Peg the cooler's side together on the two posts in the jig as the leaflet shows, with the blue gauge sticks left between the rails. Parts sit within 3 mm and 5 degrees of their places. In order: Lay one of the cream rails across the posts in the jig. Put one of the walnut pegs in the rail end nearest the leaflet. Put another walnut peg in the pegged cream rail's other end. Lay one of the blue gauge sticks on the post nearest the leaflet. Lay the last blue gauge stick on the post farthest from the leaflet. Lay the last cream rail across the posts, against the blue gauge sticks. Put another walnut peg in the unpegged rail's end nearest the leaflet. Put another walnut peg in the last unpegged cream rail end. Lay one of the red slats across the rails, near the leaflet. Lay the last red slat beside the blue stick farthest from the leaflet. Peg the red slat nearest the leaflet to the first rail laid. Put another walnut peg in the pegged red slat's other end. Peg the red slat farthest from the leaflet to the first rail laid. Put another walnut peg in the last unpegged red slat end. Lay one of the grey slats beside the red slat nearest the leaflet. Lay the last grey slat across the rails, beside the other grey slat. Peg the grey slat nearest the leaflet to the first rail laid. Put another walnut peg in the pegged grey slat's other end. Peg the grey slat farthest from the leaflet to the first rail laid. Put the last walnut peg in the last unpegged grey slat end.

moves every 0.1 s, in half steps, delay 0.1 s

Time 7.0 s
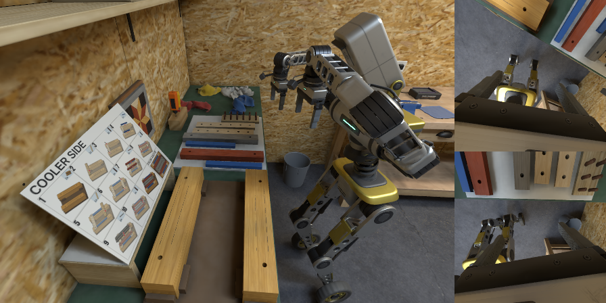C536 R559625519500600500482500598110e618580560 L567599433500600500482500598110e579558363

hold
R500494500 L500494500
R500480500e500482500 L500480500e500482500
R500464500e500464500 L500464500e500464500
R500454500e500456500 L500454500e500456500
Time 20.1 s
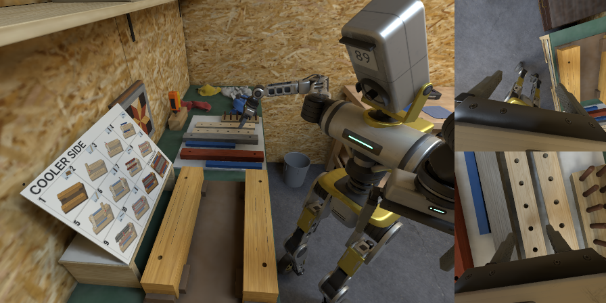C536 R514662533458591504508500600064e605598512 L569587300500600501416500554110e634558282

L506500472e513500499
L501500491
hold
hold
R482504501499500494500
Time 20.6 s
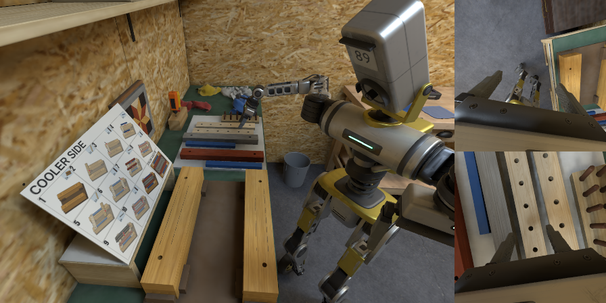C536 R514662533458591504508500600064e605598512 L570587294500600500414500551110e636558281

R458506504498500489500
R429512505497500480500
R412516508499500474500
R409522505500500473500
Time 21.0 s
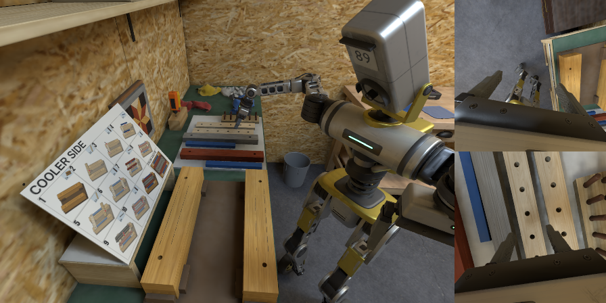C536 R508663534463593503508500600064e592597515 L570587294500600500414500551110e636558281

R418528504499500474500
R449532502499500484500
R479536502
R498536503
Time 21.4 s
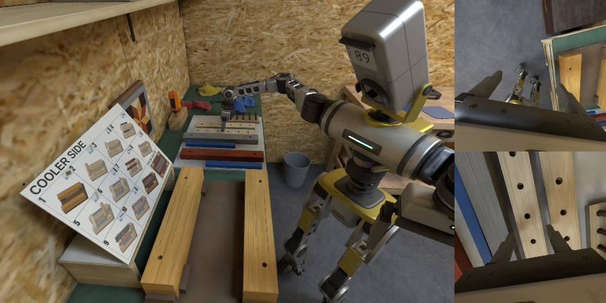C536 R489670535483598501508500600064e565596515 L570587294500600500414500551110e636558281

R500532500
R500520500
hold
hold
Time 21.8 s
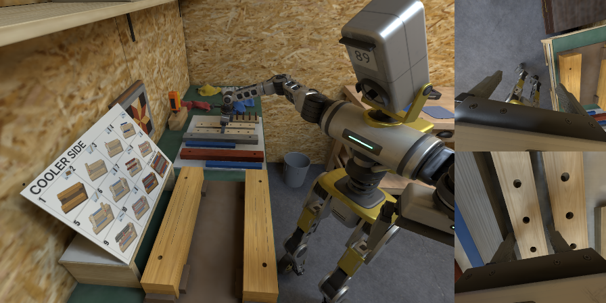C536 R488676535483598501508500600064e563597515 L570587294500600500414500551110e636558281

hold
R500500500500500500477
hold
hold
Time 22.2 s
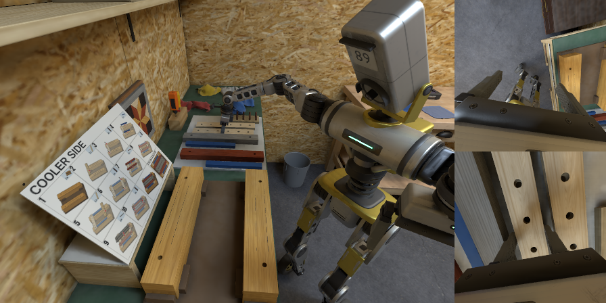C536 R488676535482598501508500600055e563597515 L570587294500600500414500551110e636558281

hold
R500496500
R500478500
R501454496
R503434475500502500500e528490506
R507424450e532490506
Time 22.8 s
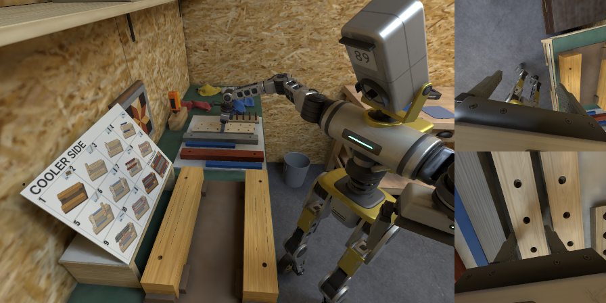C536 R488671535482598501508500600055e565596515 L570587295501600500414501551110e636558281

R507434423500502503500
R508452404500504503500
R508464397499504502500
R510466395499504502500
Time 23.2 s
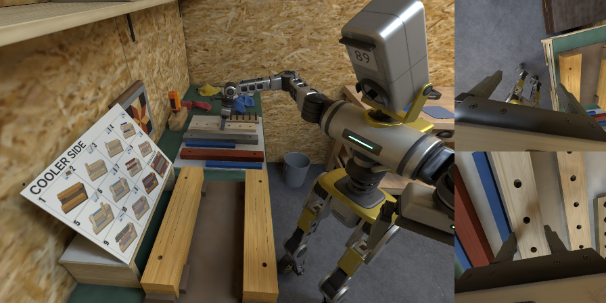C536 R490658520481598503510499599055e572593516 L570587294500600500414500551110e636558282

R511466394499504502500e500498500
R511466394499504502500e491502499
R510466395499504502500e480502497
R510466395
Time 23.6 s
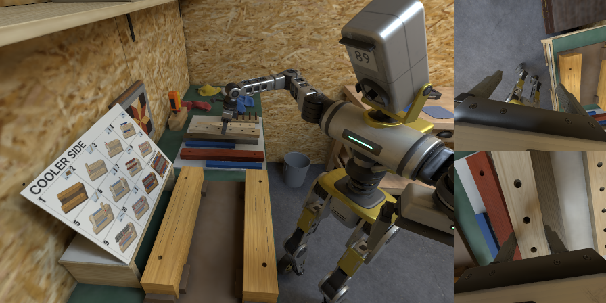C536 R492650497480598503514500599055e572592516 L570587294501600500414501551110e636558282

R511468394499502502500
R514470393499504502500
R514470393499504502500
R514470393500504503500
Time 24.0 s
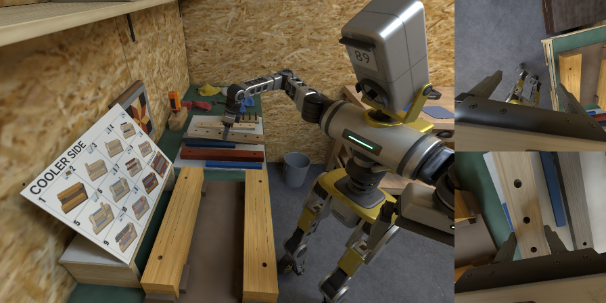C536 R494643474478598504516500599055e564591515 L570587294500600500414501551110e636558282

R515472395500504503500
R515472395499504502500
R515472395499504502500
R518474394499504502500
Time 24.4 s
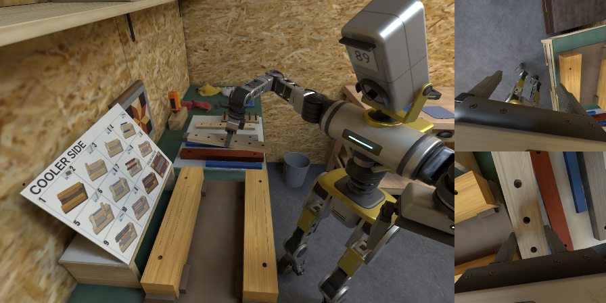C536 R497637452477597505520500598055e548591510 L570587294500600500414501551110e636558282

R518476394499504502500
R518476394500504503500e404496418
R519478393500504503500e410490407
R521480394500504503500e418484398
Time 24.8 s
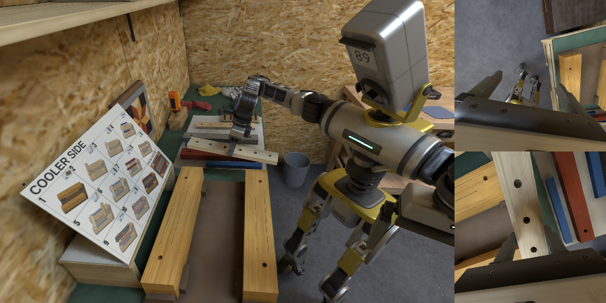C536 R501632429475597506523500597055e526591495 L570587295500600500414501551110e636558281

R521482394
R524482393499504502500e442476390
R526484393499504502500e457456386
R526486393500504503500e469446386
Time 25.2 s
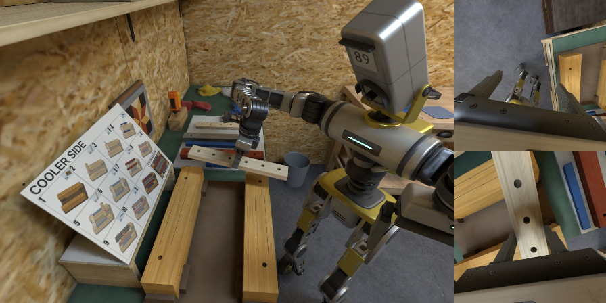C536 R506628405474596507526500597055e510587472 L570587295500600500414500551110e636558282

R525488395500504503500e484444387
R526490393499504502500e494456386
R530494395499504502500e501472387
R532496395e512472385
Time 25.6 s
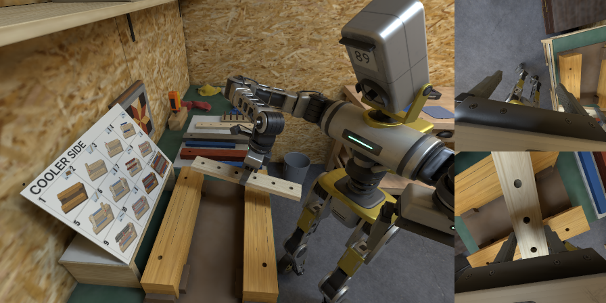C536 R511625382473596509529499596055e506576447 L570587294501600500414501551110e636558282

R531496396500502503500e522468392
R530498401499504504500e527480398
R525500419e526494417
R518500441e520500443
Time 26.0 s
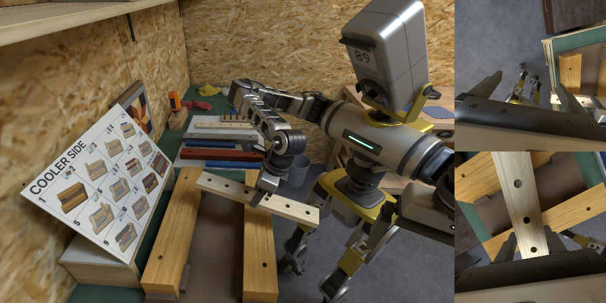C536 R518625360471595510532500595055e510571422 L570587294500600500414501551110e636558282

R508500471500500500500
R503498492
hold
hold
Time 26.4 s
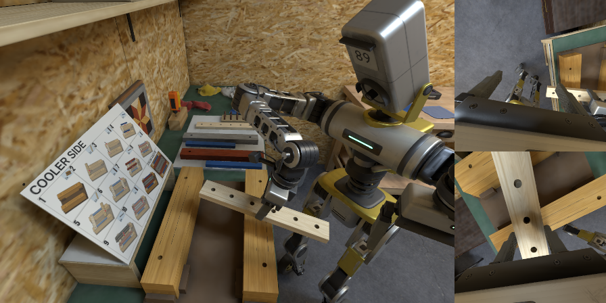C536 R520625352471595511533500594055e513571414 L570587294500600500414500551110e636558281

R484508491498498499500
R467518481498494496500
R446528468498488493500
R431536459498486493500
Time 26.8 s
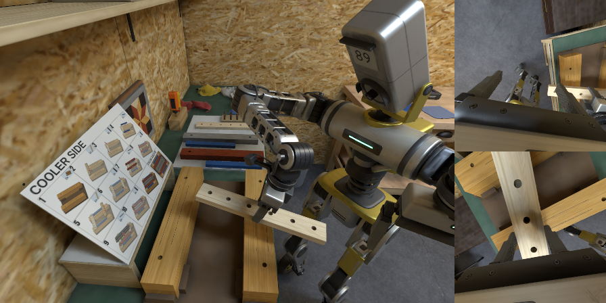C536 R517627350472596509531500595055e512573414 L570587294500600500414500551110e636558281

R423542453498484493500
R421542452498484493500
R421542452498484493500e512532464
R423542453499482492500e519534457
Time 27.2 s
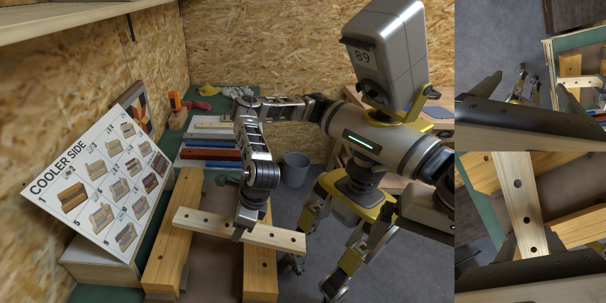C536 R503634342476597506521500598055e512580410 L570587294500600500414500551110e636558281

R430546456498484493500e524538451
R443550466498488496500e526540454
R467544481498492499500e518528466
R487534491
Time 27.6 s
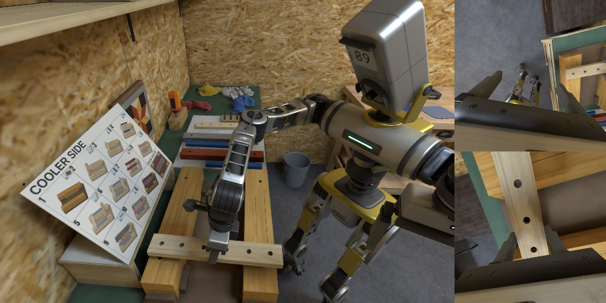C536 R486645332482598502509500600055e517589400 L570587294500600500414500551110e636558282

R497528498
R500524500
R500514500
hold
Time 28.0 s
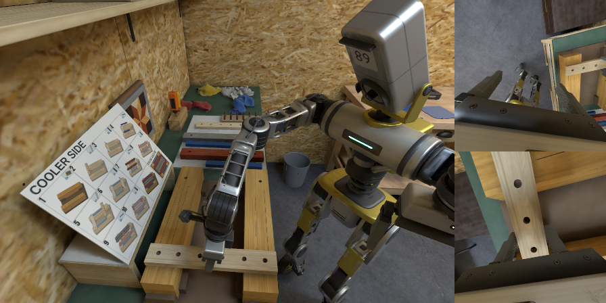C536 R484652331482598501507500600055e518592398 L570587294500600500414500551110e636558282

hold
R501502498500500500513
hold
hold
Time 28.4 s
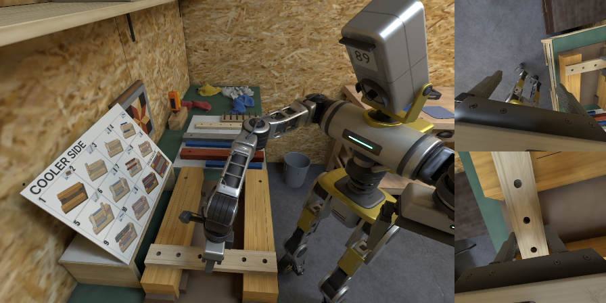C536 R484652331482598501507500600061e518592398 L570587295500600500414500551110e636558282

R499500502
R499488502
R499466502
R501452518500502500500
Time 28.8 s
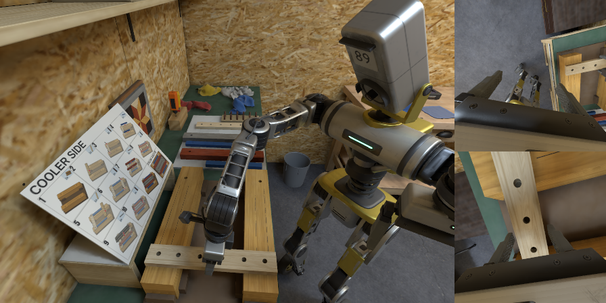C536 R484652331482598501507500600068e518592398 L570587294500600500414500551110e636558282

R502448548500504500500
R499460579500506503500
R501480600501506506500e452472609
R502496608501508506500e460482612
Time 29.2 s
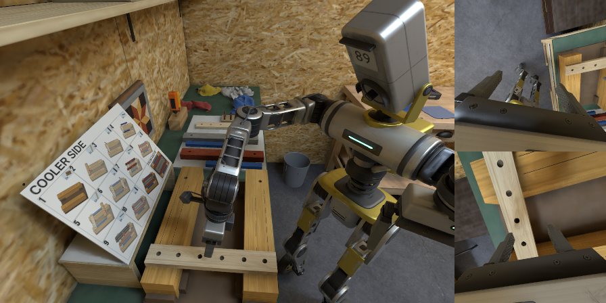C536 R484642340481598502510500600068e511586410 L570587294500600500414500551110e636558282

R503502611502508504500e471488610
R502502613502508504500e481492607
R502502613502508504500e489494606
R502504613502508504500e498496605
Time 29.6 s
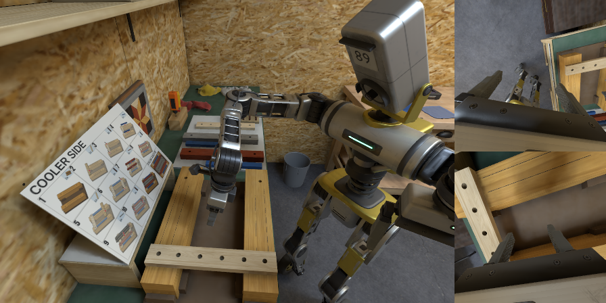C536 R485641364477597503515500599068e505583434 L570587294500600500414500551110e636558281

R501504610502508504500
R501504610502508504500
R502504613502508504500
R502504613502508504500
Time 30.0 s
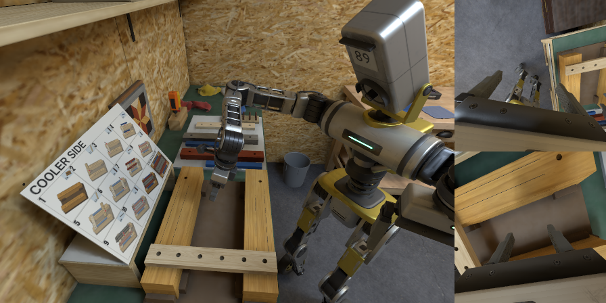C536 R486642388473596505521501598068e506583457 L570587294500600500414500551110e636558281

R501504610504508505500
R502504608504508505500
R501504610502508504500
R503506611502508504500
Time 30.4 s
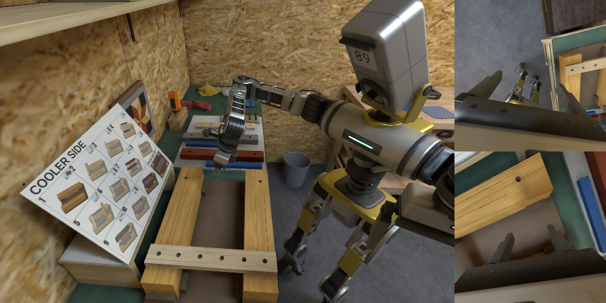C536 R486643409470595508526500597068e514586479 L570587294500600500414500551110e636558282

R503506611504508505500
R501506610504508505500
R501506610502508504500
R502506608502508504500
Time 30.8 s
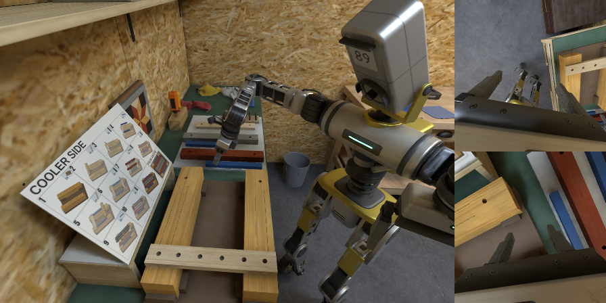C536 R487644436467594511532500595068e529591498 L570587294500600500414500551110e636558282

R501506610502508507500e593528556
R501506610502508507500e596532548
R502506608502508504500e593530539
R502508608502508504500e589524528
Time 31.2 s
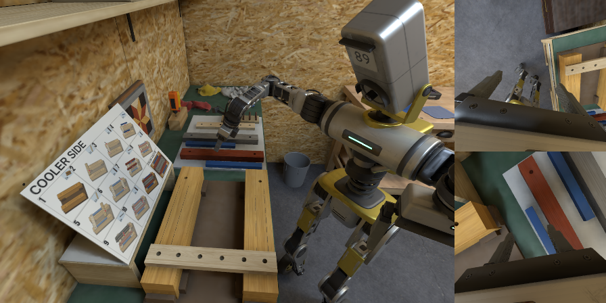C536 R487645460464592514537501593068e549597511 L570587294500600500414500551110e636558282

R501508610504508505500e586522521
R501508610504508505500
R503508611504508505500
R503508611504508505500
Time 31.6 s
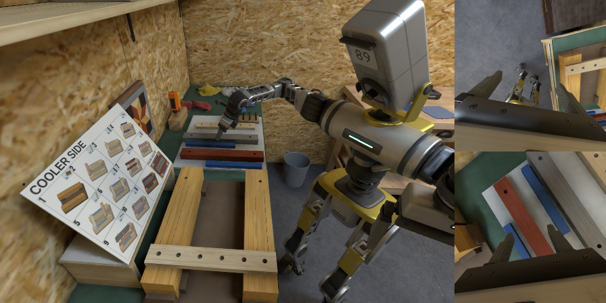C536 R488647483462591517542501591068e568602515 L570587294500600500414500551110e636558281

R501508610504506505500e553510502
R501510610504506505500e546516499
R501510610504508505500
R502510608504508505500
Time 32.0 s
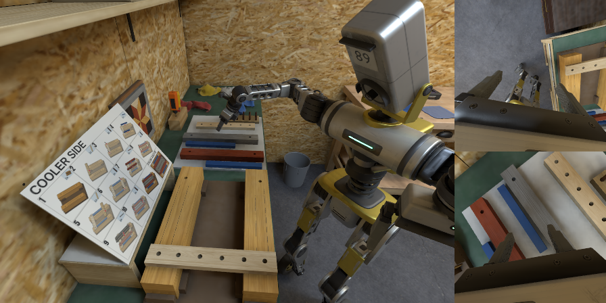C536 R488649508459589521547500588068e580604516 L570587294500600500414500551110e636558281

R504510610504508505500
R504510610504508505500e511506498
R501510610504508505500e504512498
R501510610504508505500e496508499
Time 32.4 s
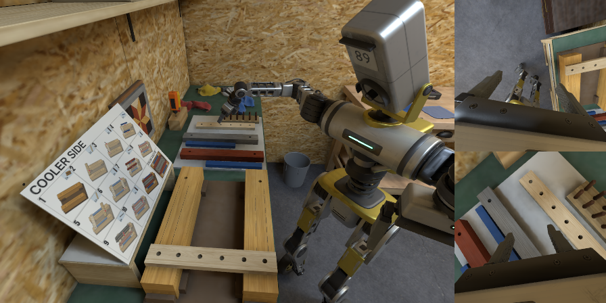C536 R489651532458587526552500586068e585605515 L570587294500600500414500551110e636558281

R502510608504508505500e487504501
R501512607504508505500e481508499
R501512607504508505500
R502512608504508505500
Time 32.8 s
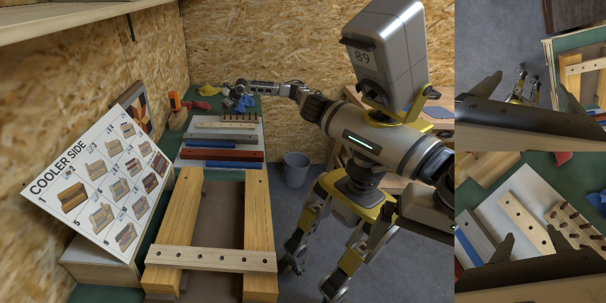C536 R490653555456585530557500582068e582607515 L570587294500600500414500551110e636558282

R501512607504508505500
R500510594504506505500
R498506570503504502500
R498504543502504501500
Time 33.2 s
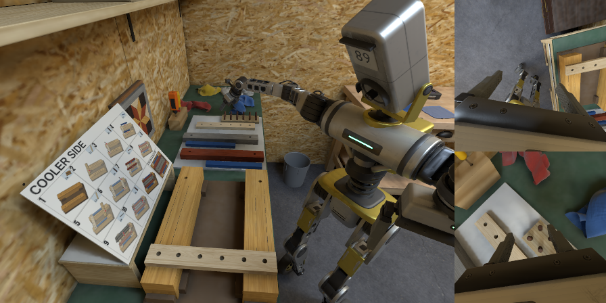C536 R491656576455583534561500580068e573607515 L570587294500600500414500551110e636558281

R497500518
hold
hold
R498500499
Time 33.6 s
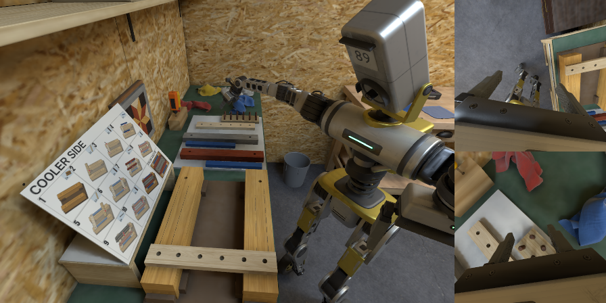C536 R491657584455582535562500578068e567607514 L570587294500600500414500551110e636558281

hold
hold
R498500499
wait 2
R500522497500500500460
R500544497500500500460
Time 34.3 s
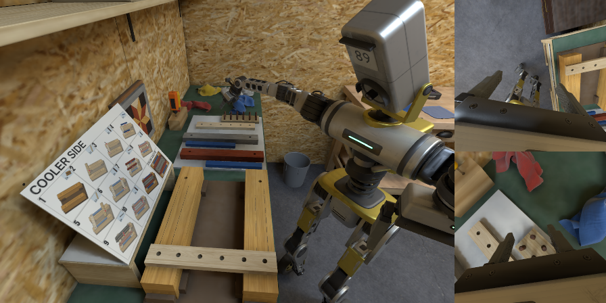C536 R491657584455582535562500578068e567607514 L570587294500600500414500551110e636558281

R500552500500500500474
R500542500
R501524498
hold
